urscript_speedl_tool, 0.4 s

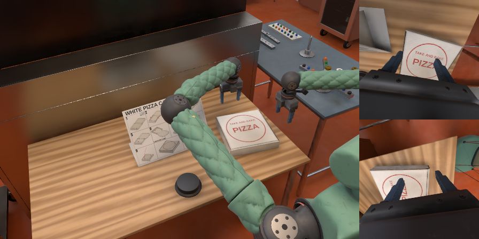R 464 1018 1171, 0 100 0, 39 0 -92, 80. L 212 1010 1313, 0 100 0, 97 0 23, 80. Base. Camera 2023, -4 65 76, 100 6 0

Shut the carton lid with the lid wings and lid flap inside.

halt
